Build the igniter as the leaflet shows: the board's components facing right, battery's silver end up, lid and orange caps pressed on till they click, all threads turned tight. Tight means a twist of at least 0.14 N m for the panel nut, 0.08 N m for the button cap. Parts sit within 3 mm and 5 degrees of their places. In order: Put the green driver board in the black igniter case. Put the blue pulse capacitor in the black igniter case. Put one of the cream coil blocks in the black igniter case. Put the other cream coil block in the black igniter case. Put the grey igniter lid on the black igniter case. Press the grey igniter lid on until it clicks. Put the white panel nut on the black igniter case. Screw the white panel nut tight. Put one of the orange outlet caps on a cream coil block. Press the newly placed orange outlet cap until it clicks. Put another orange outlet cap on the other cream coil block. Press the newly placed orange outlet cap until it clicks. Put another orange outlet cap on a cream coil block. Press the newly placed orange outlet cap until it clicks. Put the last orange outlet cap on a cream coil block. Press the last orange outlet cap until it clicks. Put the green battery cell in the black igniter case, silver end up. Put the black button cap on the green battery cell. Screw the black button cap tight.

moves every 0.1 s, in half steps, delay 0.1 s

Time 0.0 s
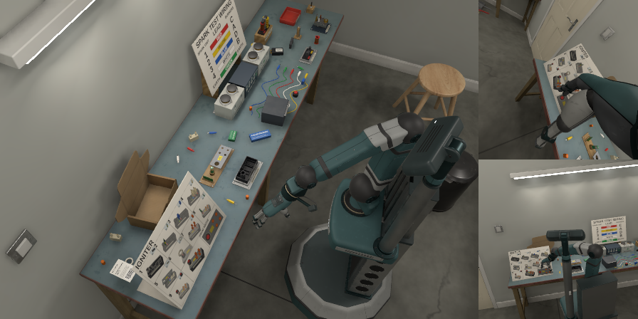C555 R527844420500600499405500467096t515488623i521606624m504606625e632764461

hold
Rm500498500
Ri498500500m500481499
Ri496500500m500456485
Ri495500500m501444462
Rm502457456
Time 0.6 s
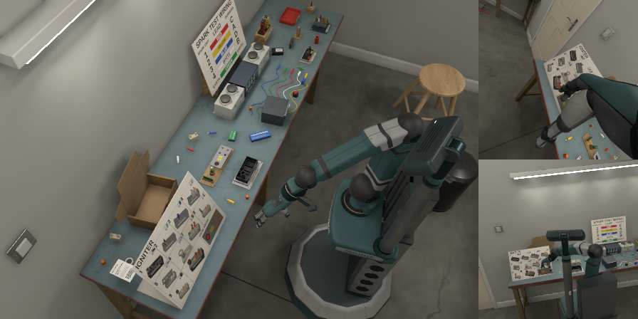C555 R527844420500600499405500467081t515488623i518606624m504563611e632764461

Ri498500500m502481468
hold
Rm501499493
Rm500500495
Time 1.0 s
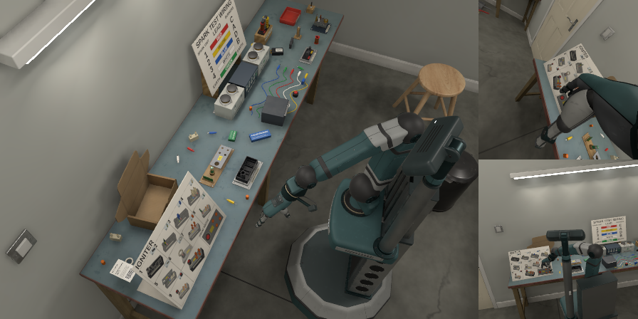C555 R527844420500600499405500467072t515488623i516605624m506544578e632764461

R500498500
R500490500e500490500
R500480500e500480500
R500472500e500470500
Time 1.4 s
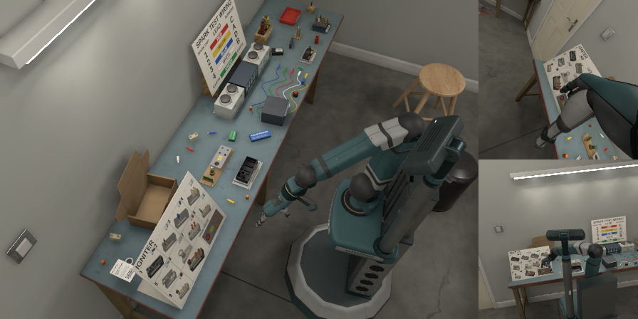C555 R526842420500600499405500467072t515488623i516605624m506544575e632762461

R500466500e500464500
R500458500e500460500
R500450500e503458500
R500448500e504458502
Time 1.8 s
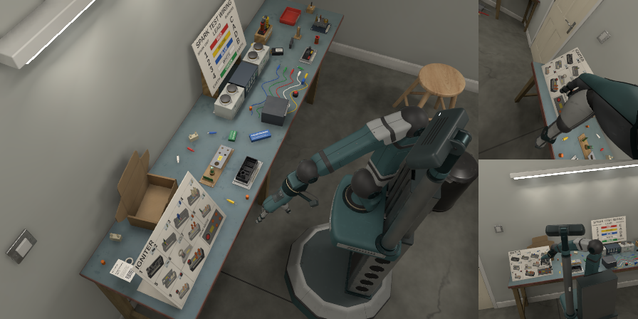C555 R526833420500600499405500467072t515488623i516605624m506544575e632754461

R500454500e503458500
R500458500e500458500
R500458500e500458500
R500458500e500458500
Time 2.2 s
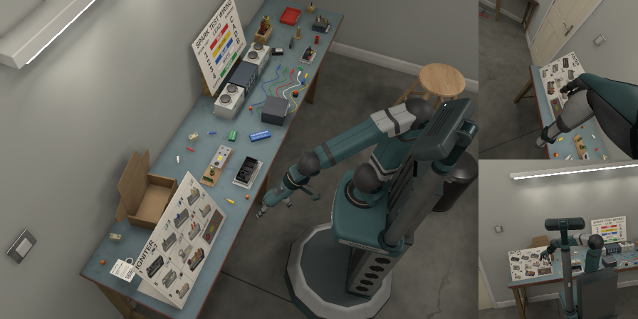C555 R526823420500600499405500467072t515488623i516605624m506544575e632745461

R500460500e500458500
R500458500e500458500
R501458502e500458500
R501456502e500458500
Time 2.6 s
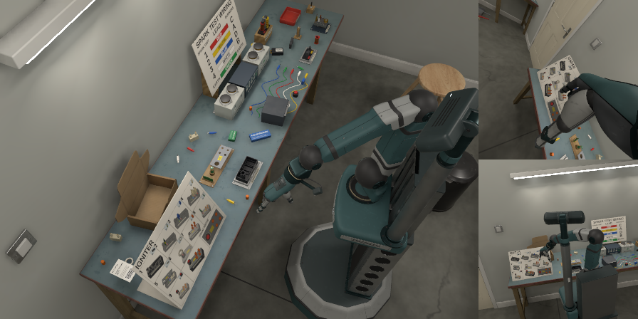C555 R527814420500600499405500467072t515488623i516605624m506544575e632736461

R500460500e500458500
R500458500e500458500
R500460500e500458500
R500458500e500458500
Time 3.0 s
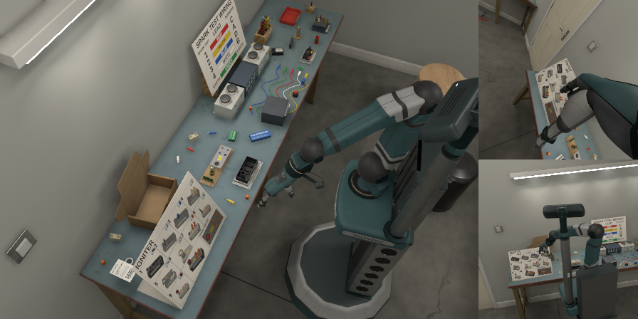C555 R527805420500600499405500467072t515488623i516605624m506544575e632727461

R500460500e499458498
R500458500e500458500
R500458500e500458500
R500458500e500458500
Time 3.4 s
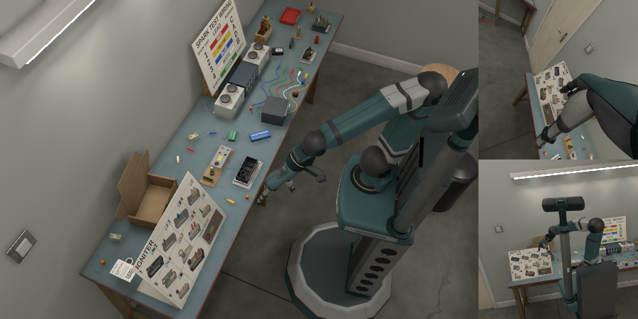C555 R527796420500600499405500467072t515488623i516605624m506544575e632718461

R500458500e500458500
R500458500e500458500
R500458500e500458500
R500460500e500458500
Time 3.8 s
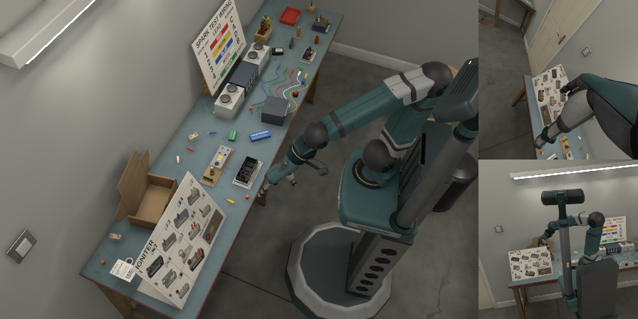C555 R527787420500600499405500467072t515488623i516605624m506544575e632709461

R500460500e500458500
R500462500e499458498
R500470500e496458498
R500480500e496468498
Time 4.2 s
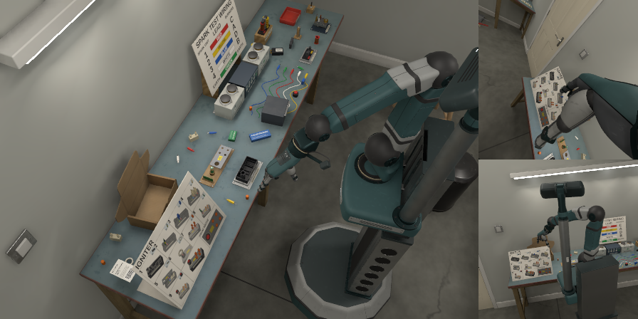C555 R527780420500600499405500467072t515488623i516605624m506544575e632700461

R500488500e499484498
hold
hold
hold
hold
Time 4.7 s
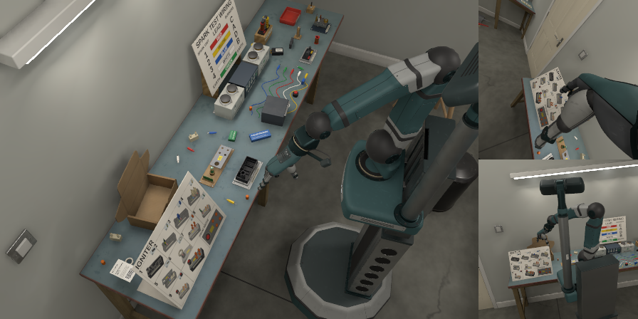C555 R527778420500600499405500467072t515488623i516605624m506544575e631698461

B503500503
B511500513
R498500501 B522501528
B533501543
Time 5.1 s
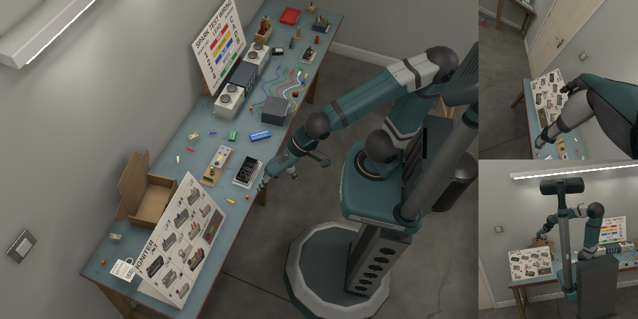C555 R524778417500600499407500464072t515488623i516605624m506544575e627698462

B543502554
B551503564
R499500498 B556504571
B558504573
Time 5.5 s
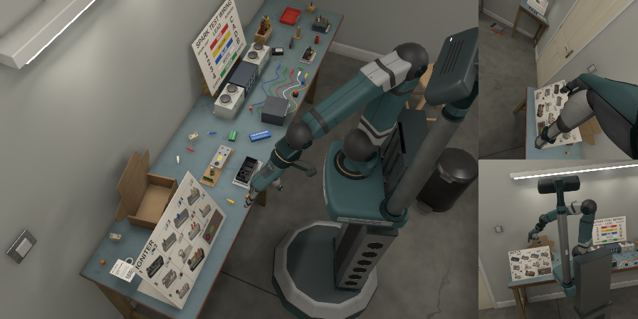C555 R512778402500600499415500447072t515488623i516605624m506544575e605698465

B559504572
R501500497 B557504569
B552503564
B544503555
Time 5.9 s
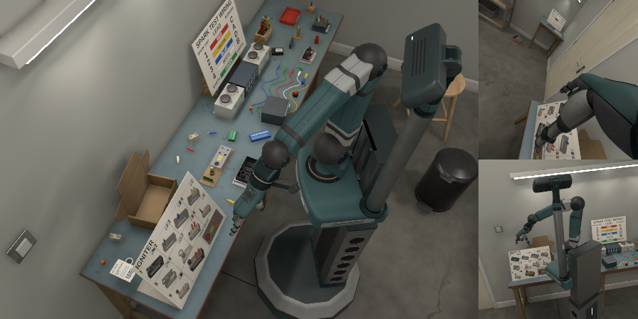C555 R500779382501600499428500431072t515488623i516605624m506544575e578698464

B535502544
R504498501 B524501529
R502498502 B513501514
R501498504 B503501508
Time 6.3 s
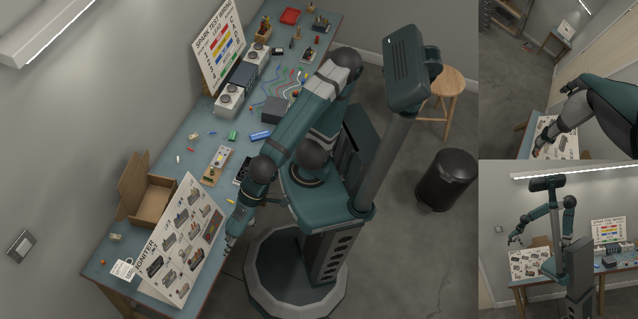C555 R497779372501600500435500424072t515488623i516605624m506544575e567698461

B498501512
B496500523
R502500498 B496500535
B495500544
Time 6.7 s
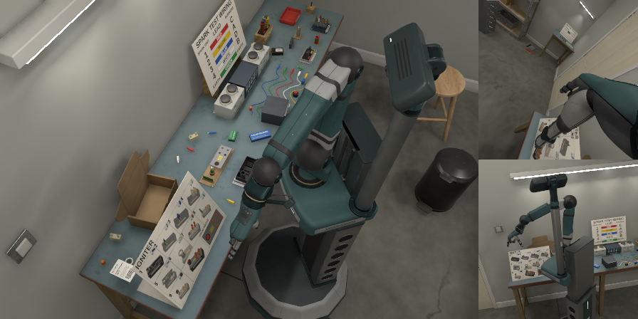C555 R503778369501600500439500421072t515488623i516605624m506544575e567698461

B494500553
B492500561
B491500568
B491500574
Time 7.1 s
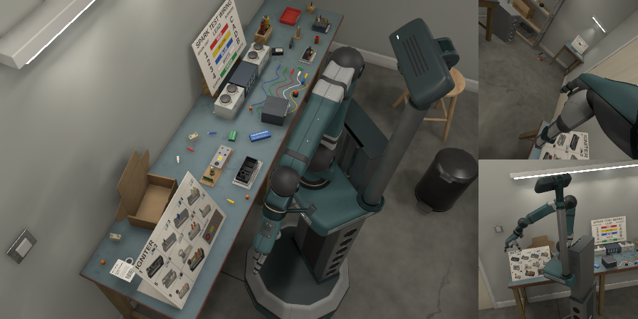C555 R521778359501600500454500411072t515488623i516605624m506544575e569698461

B490500579
R500500500 B490500581
B490500583
R502500501 B490500583
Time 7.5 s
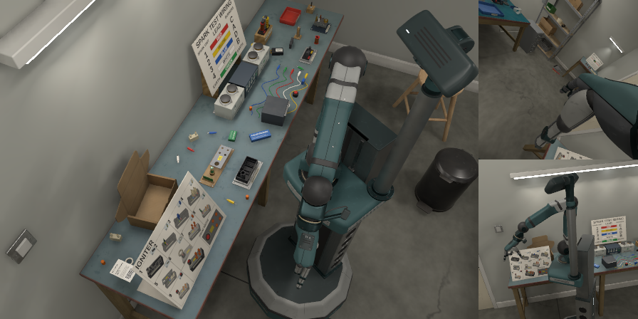C555 R548778352501600500476500403072t515488623i516605624m506544575e570698462

B490500581
B490500577
B491500572
B491500566
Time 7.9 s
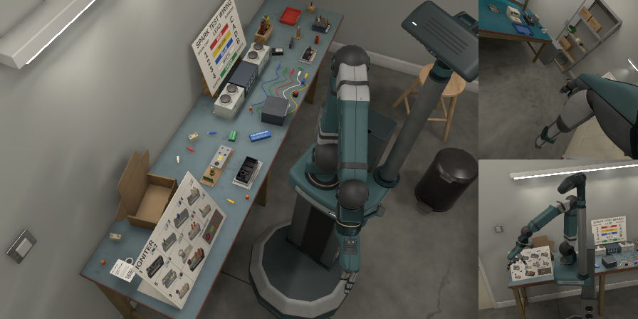C555 R575778351501600500498500400072t515488623i516605624m506544575e572698463

B492500558
B494500549
B495500539
R498500499 B496500527
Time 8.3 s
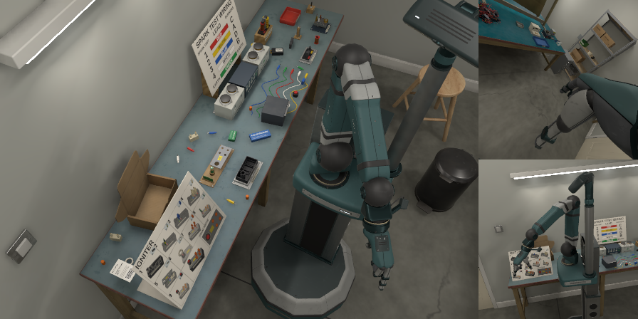C555 R592778353501600500513500401072t515488623i516605624m506544575e573698464

R497500500 B498500516
hold
hold
R499500499
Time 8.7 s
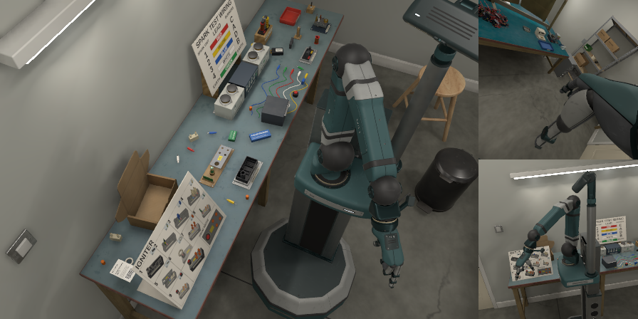C555 R595778354501600500516500401072t515488623i516605624m506544575e573698464

hold
hold
hold
E496500
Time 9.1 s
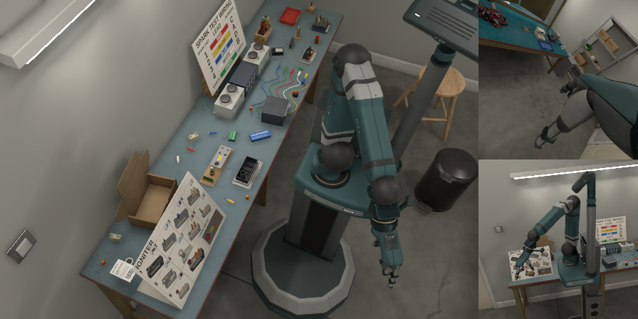C555 R595778354501600500515500401072t515488623i516605624m506544575e573698464

E480501
E451502
E417504
E386506
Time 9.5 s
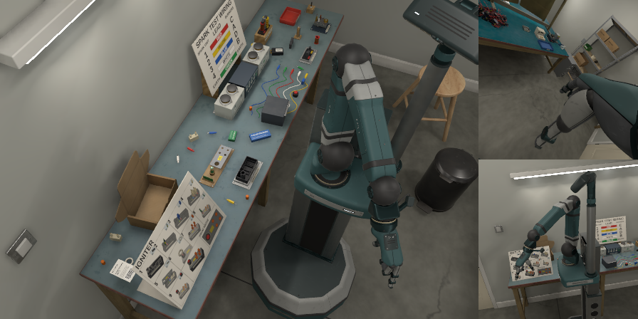C555 R595778354501600500515500401072t515488623i516605624m506544575e573698464

E363507
E353507
E355507
E370506
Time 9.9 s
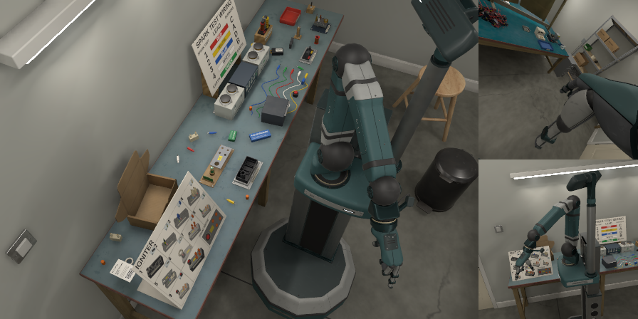C555 R595778354501600500515500401072t515488623i516605624m506544575e573698464

E396505
E431503
hold
hold
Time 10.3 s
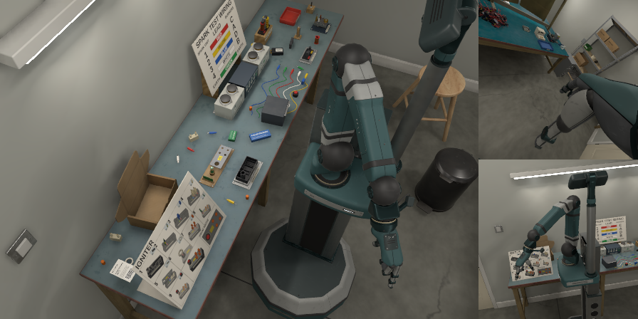C555 R595778354501600500515500401072t515488623i516605624m506544575e573698464

hold
hold
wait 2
R496502500500502500500t500501500i499499500
R476516504502508499500t500512501i499489501
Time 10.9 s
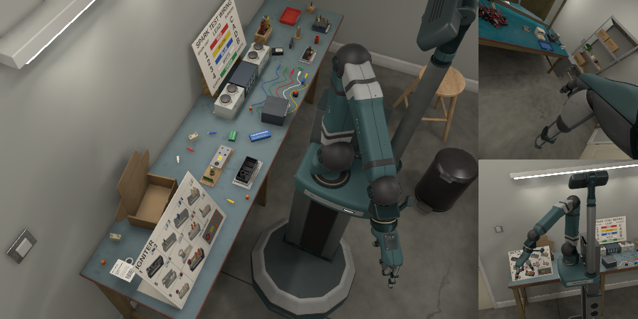C555 R595779354501600500515500401071t515488623i516605624m506544575e573698464

R453532508503518497500t500512501
R430548509505528496500t500515501i500485501
R413558512505534496500t500512500i500488500
R405564513505536496500t500508501i501492501m500500499
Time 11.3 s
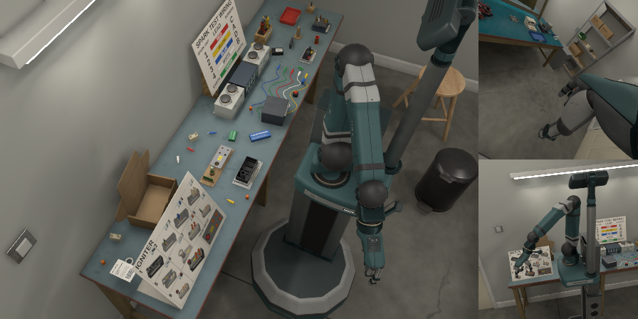C555 R582788356504600503497503400047t515504624i515588625m506544575e575698463

R402564515505536496500t500505500i500497500m500499500
R402562515505536496500t500509500i500492500m500500499
R401562518505538496500t501517498i501484498m500500497
R401560519502538495500t500502500i500496500m500501500
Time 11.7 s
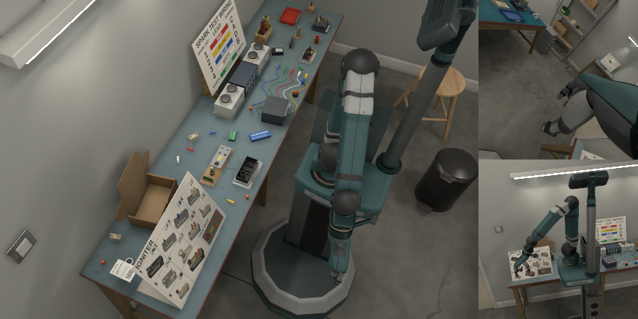C555 R563801359510599505470507405031t515515624i515578625m506544573e577697456

R402560521500538496500t500494500i500506500m500500501
R400560520498538496500
R398562521498538496500
R399562523498536496500
